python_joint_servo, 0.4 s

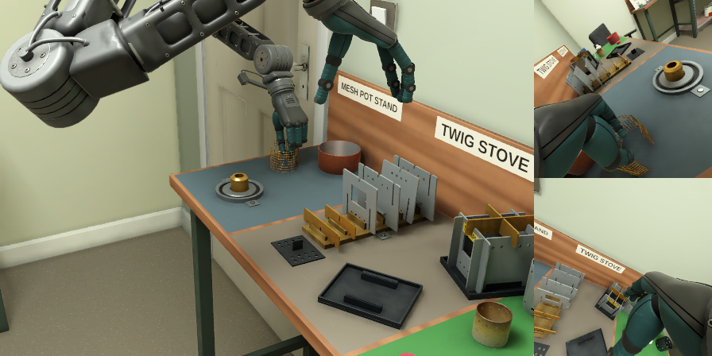R joints -40 32 56 141 62 -82 -2, 301 -465 325, 0 0 -100, 100 0 0, 96, tips 15 -12 123, 21 106 124, 4 106 125, -13 107 122. L joints 25 40 -74 106 45 -41 -16, 324 28 36, -1 1 -100, -23 97 1, 10, tips 15 -29 124, 15 -65 125, 6 -44 74, -10 -40 66. Torso joints 711. Base. Camera -13 -1239 571, 20 89 -42, 98 -22 0
right.servo_j([-0.703, 0.552, 0.976, 2.461, 1.078, -1.432, -0.037])
right.gripper.move(0.096)
right.move_thumb(0.015, -0.012, 0.123)
right.move_index(0.021, 0.106, 0.124)
right.move_middle(0.004, 0.106, 0.125)
right.move_ring(-0.013, 0.107, 0.122)
left.servo_j([0.437, 0.692, -1.289, 1.858, 0.791, -0.724, -0.274])
left.gripper.move(0.010)
left.move_thumb(0.015, -0.029, 0.124)
left.move_index(0.015, -0.065, 0.125)
left.move_middle(0.006, -0.044, 0.074)
left.move_ring(-0.010, -0.040, 0.066)
torso.move(0.711)
base.move(0.000, 0.000, 0.000)

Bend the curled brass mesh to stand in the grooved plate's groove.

left.servo_j([0.436, 0.691, -1.289, 1.857, 0.790, -0.724, -0.273])
left.gripper.move(0.023)
left.move_thumb(0.015, -0.024, 0.125)
left.move_index(0.015, -0.069, 0.126)
